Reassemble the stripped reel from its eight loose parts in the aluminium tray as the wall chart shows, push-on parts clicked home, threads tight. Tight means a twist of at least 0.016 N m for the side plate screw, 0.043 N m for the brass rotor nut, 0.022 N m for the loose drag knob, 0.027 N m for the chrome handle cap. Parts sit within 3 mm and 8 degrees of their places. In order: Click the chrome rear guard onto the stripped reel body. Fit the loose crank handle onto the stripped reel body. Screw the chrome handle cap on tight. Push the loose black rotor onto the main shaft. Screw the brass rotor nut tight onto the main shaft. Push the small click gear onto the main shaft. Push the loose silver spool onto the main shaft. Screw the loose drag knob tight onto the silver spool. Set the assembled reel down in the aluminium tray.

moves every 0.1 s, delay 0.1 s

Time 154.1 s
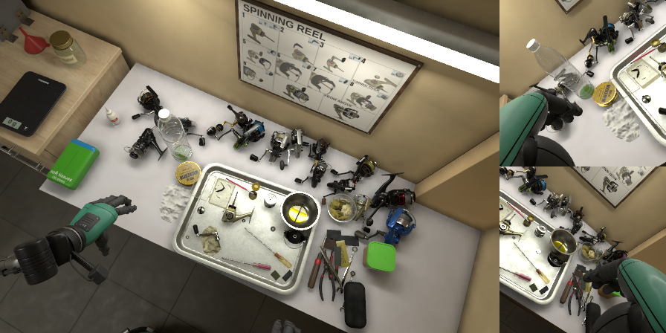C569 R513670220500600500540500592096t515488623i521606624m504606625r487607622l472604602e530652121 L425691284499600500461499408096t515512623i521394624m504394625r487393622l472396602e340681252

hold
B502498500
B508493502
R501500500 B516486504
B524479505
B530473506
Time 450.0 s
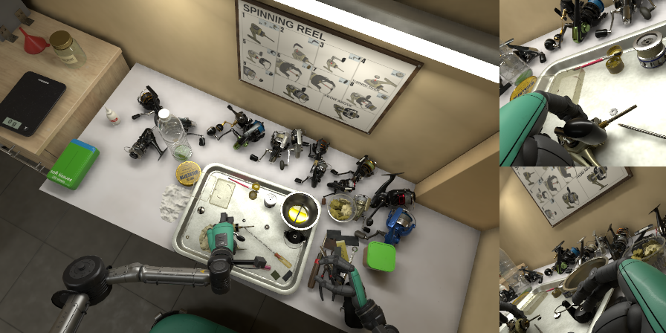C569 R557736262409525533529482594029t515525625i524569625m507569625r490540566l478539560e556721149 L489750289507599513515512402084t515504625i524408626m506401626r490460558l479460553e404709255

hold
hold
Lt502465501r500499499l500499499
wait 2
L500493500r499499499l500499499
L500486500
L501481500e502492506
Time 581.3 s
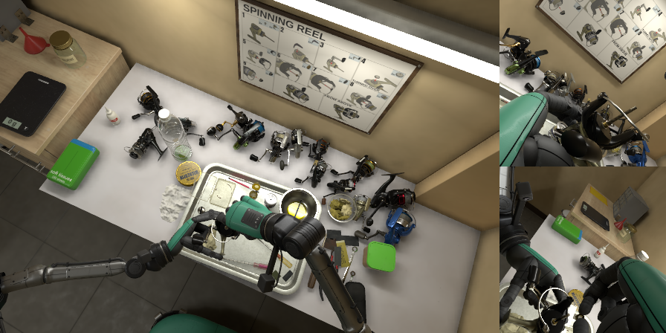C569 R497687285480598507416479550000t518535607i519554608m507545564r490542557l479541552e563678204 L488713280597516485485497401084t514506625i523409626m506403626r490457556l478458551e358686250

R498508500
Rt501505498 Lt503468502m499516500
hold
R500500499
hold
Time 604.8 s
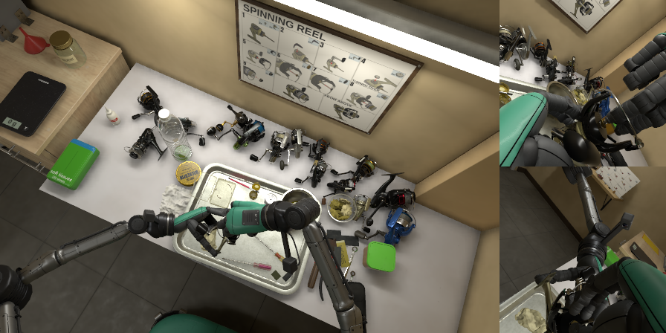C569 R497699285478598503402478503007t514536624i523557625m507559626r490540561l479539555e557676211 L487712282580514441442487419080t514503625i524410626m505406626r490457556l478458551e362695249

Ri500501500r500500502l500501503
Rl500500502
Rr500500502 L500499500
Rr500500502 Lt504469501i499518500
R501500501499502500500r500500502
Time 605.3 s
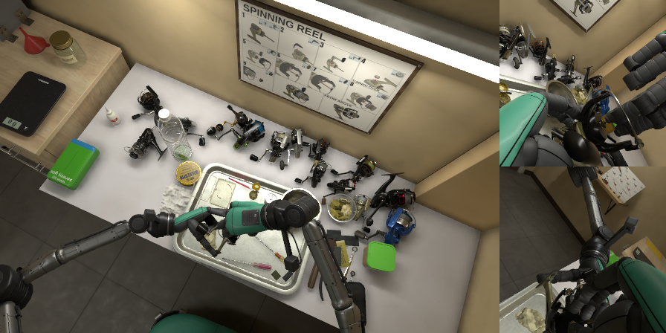C569 R496699285478598504402478500008t515535624i524558625m507559626r490540564l478539559e556676211 L487712282580514441443487419080t514503625i524410626m505406626r490457556l478458551e362695249

R502500501498507500500r500500502
R503501502497511500500
R503501502497512501500
R503500502498510501500
hold
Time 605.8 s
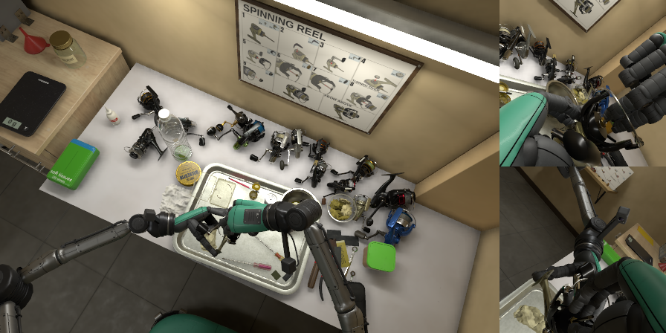C569 R498700286478597503404478515008t515535624i524558625m507559626r490540566l478539559e559677208 L487712282580514441443487419080t515503625i524409626m504406626r490457556l478458551e362695249

hold
hold
Rt500504500i500496500m500494499
Lt501469501m500512499
Rt500504500i500496500m500494499
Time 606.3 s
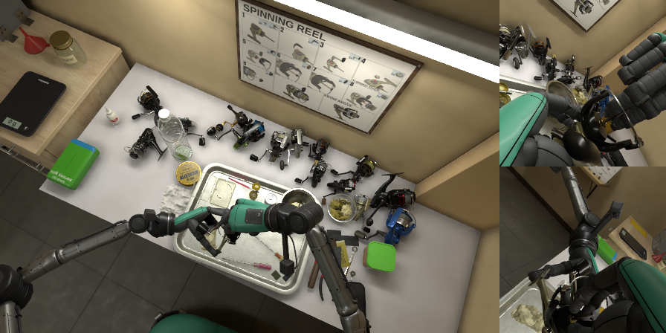C569 R498699286478597503404478517004t515537624i524556625m507556625r490540566l478539559e559677208 L487712282580514441443487419080t515503625i524409626m504406626r490457556l478458551e362695249

Rt500504500i500496500m500496500
Rt500504500i500496500
Rt500501500i500499500m500499500
Rt501510496i499495498m499494497r500500499
Rt502518492i498491496m499490495r500500497l501500497
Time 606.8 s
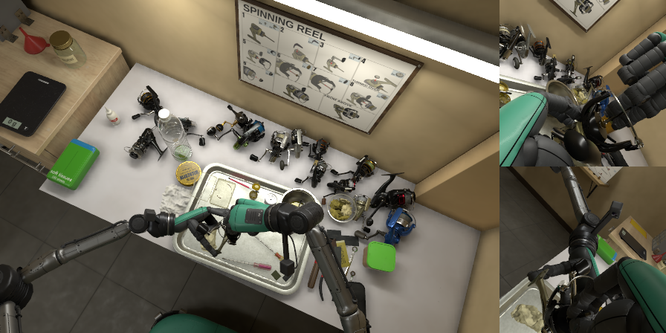C569 R498699286478597503404478517000t515541624i524552625m507552626r490540566l478539559e559677208 L487712282580514441443487419080t514503625i524410626m505406626r490457556l478458551e362695249

Rt502516494i498492497
Rt502515494r500500497
Rt502518492i498493497m499493496r500500497l501500498
Rt503521490i497491496m498491495r500500497l500500498
Rt503524488i496489495m498490494r500500497l500500498
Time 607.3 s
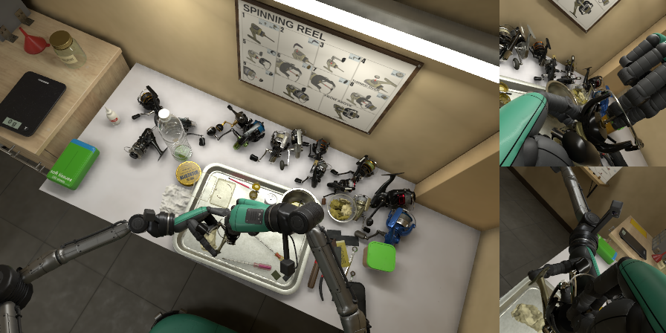C569 R498700286478598503404478518000t516545623i524549625m507547623r490540562l479539556e559677208 L487712282580514441443487419080t514503625i524410626m505406626r490457556l478458551e362695249

Rt503527485i496487493m497489493r500500497l500500498
Rt503530482i497485492m498487492l500501498
Rt503524488i499487494m499491495r500501497l500501498 Lt503473502i499514500m500510500
Rt504526486m499490494 Lt502479502i499511500m500507500
Rt503521490i501489495m499493496l500501499 Lt502484502i499509500m500504500
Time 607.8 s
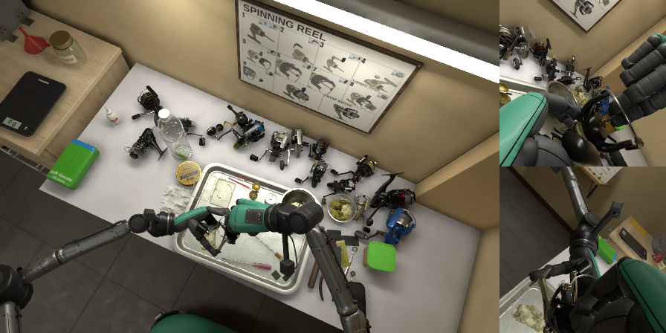C569 R498700286478598503404478517000t516545623i519550624m506546623r490541558l479540552e559677208 L487712282580514441443487419080t515503625i524410626m505406626r490457556l478458551e362695249

Rt503524488i501488495m499492495r499501499l500501499 Lt502487502i499508500m500503500
Rt503522490i500488495m500493496 Lt501489502i499507501m500502500
Rt503523488i496487494m501494496r499501499l500501499 L500500499499500501500t500490502i499506501m500501500
Rt504525486i495486493m501493496r500502499 L500502499498500502500t500491502i499505501
Rt505528483i497482491m500491494 L500502499498500503500t500492501m500501500
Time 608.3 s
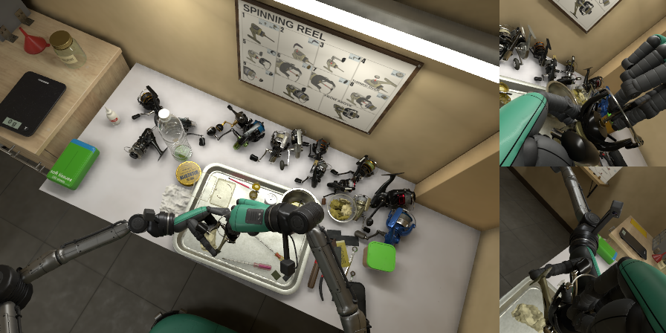C569 R498700286478598503404478518000t515547622i520553626m505544622r490542556l478542551e559677208 L487712282580513441443486419082t515504625i524408626m505405626r490457556l478458551e362695249

Rt504529483 L500503499498499503500t501492501
Rm499490493 L500503499497499503500t501492501i499505500m499500500
R498498499 L500503499497499503500i499504500
L500503500497500503500t502492502
Ri496481491 L499504500497500503500
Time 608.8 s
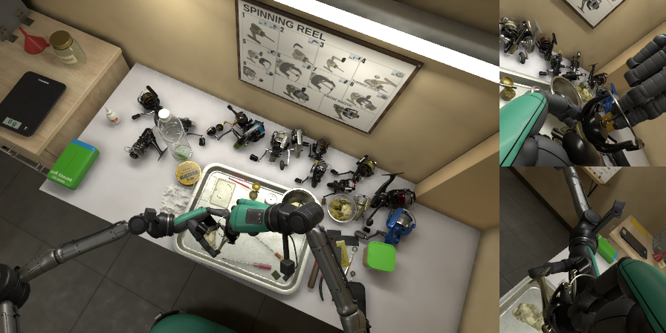C569 R498700286478598503404478518000t516547622i523552626m505543622r490543556l478542551e559677208 L487713282580514442445481419083t514505625i524409626m506405626r490457556l478458551e361693250

L499505500496499503500t502492502i499503500m500499500
R499496499500500501500 L499504500497499503500
R499496499 Lt503492502
Lm499500500
hold
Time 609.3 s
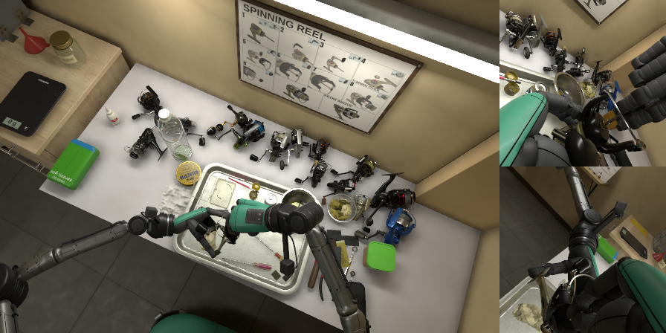C569 R498700286478597502404478518000t516548622i524551625m505543622r490543556l478542551e559677208 L487714281580514442445477420085t514506625i525410626m507404626r490457556l478458551e361692250

hold
hold
hold
Lt504491502i498503500
hold
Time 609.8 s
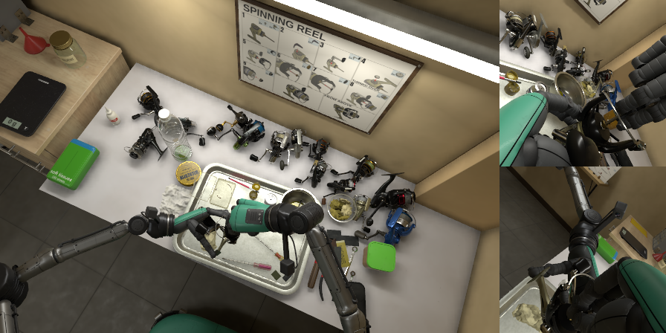C569 R498700286478597502404478518000t516548622i524551625m505543622r490543556l478542551e559677208 L487714281580514442445477420085t514507625i525409626m507404626r490457556l478458551e361692250

hold
hold
hold
hold
hold
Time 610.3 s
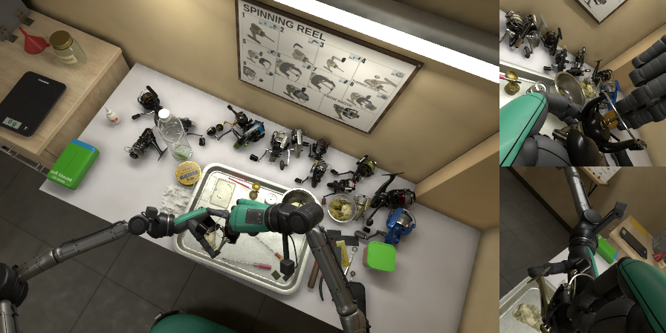C569 R498700286478597502404478518000t516548622i524551625m505543622r490543556l478542551e559677208 L487714281580514442445477420086t515507625i525409626m506403626r490457556l478458551e361692250

hold
hold
L499502500
L499503500
L499503500500500500500
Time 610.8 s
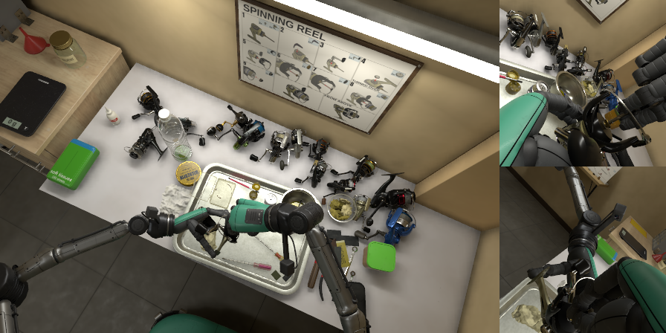C569 R498700286478597502404478518000t516548622i524551625m505543622r490543556l478542551e559677208 L486715282580514442446476420087t517507625i524408626m506402626r490457556l478458551e361692250

L500502500
L500501500500500500500
hold
hold
Lt500486503i499506501m499505500l501500501
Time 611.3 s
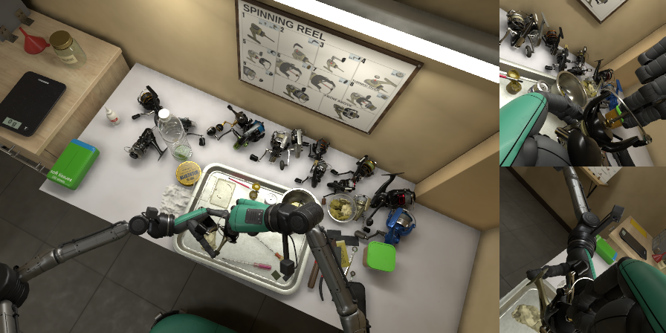C569 R498700286478597502404478518000t516548622i524551625m505543622r490543556l478542551e559677208 L486715282580514442445477420087t517507625i524408626m506402626r490457556l478458551e361692250

Lt500472503i498513501m499512500r500500501l501501501
Lt501457501i498520500m499519499
Lt502457500i498521499m499520498
Lr500500499
Ll500499499
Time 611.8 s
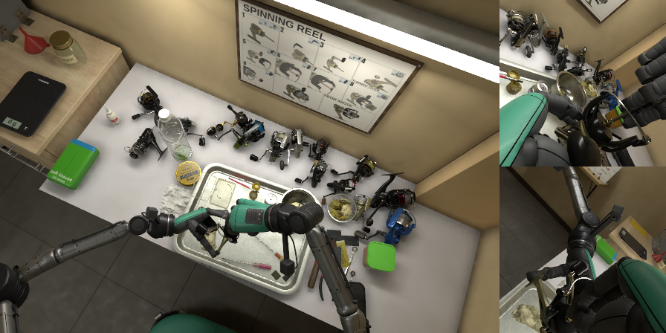C569 R498700286478597502404478518000t516548622i524551625m505543622r490543556l478542551e559677208 L486715282580514442445477420084t515505625i524409626m506402626r490457557l479459552e361692250

Lm500519499r500499499
Rm499490494
L500500500
hold
hold
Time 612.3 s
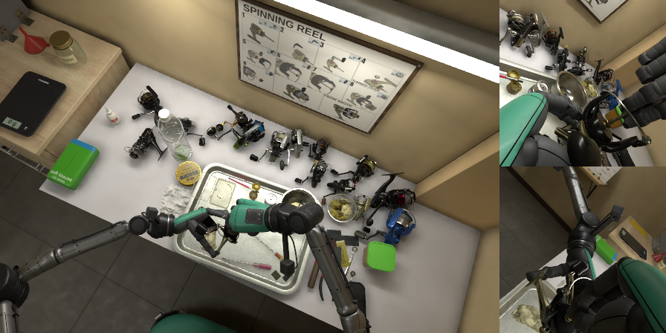C569 R498700286478597502404478518000t516548622i524551625m505543622r490543556l478542551e559677208 L486715282580514442445477420084t515505625i524409626m506403626r490457556l478458551e361692250

Rt503525486i496484493m499492495r500500501l500500501
Rt501511494i498493496m500501499r500500503l501499504
Rt500494501i501502499m501512503r500498507l501498506
Rt499487502i503508500m501515503r500497508l501498507 L500500499500500500500
Ri501504500m501516504r500498506l500499503
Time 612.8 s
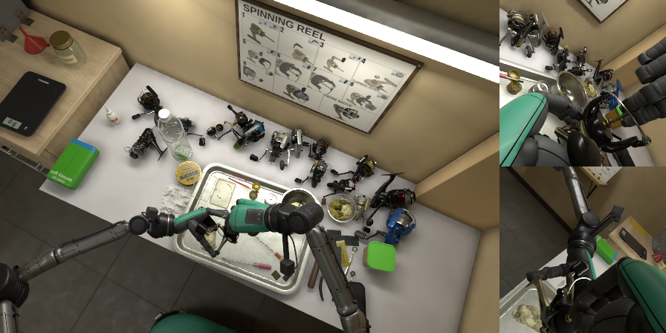C569 R498700286478597503404477518000t517547622i523555626m506547622r490542561l479540555e559677208 L486716282580514442445477420084t514505625i524409626m506403626r490457556l478458551e361693250

Rm501510503r500499503l500500502
Rm500504502r500500502l500500501
Rm500499500
hold
Rl500499501
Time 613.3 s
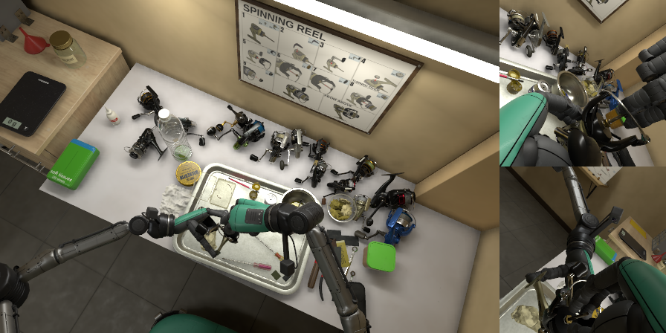C569 R498699286477597503404477518009t515535624i524558626m506560626r490540566l478540559e559677208 L486716282580514442445477420084t515505625i523409626m506403626r490457556l478458551e362693250

hold
hold
hold
hold
hold
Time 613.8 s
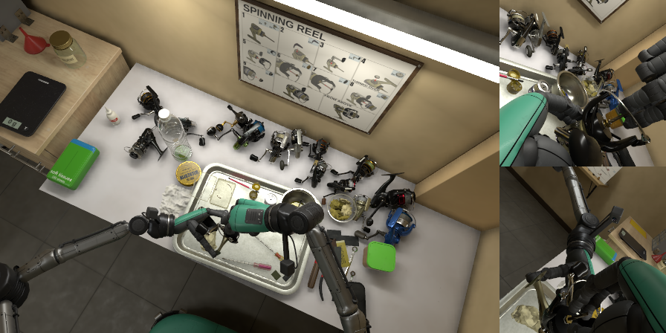C569 R498700286477597503404477518009t515535624i524558626m507559625r490540566l478539560e559677208 L486716282580514442445477420084t515505625i523409626m506403626r490457556l478458551e362692250

hold
R498501500500498500500
R497502501499495500500
R496503502498494500500
R496503502499494500500
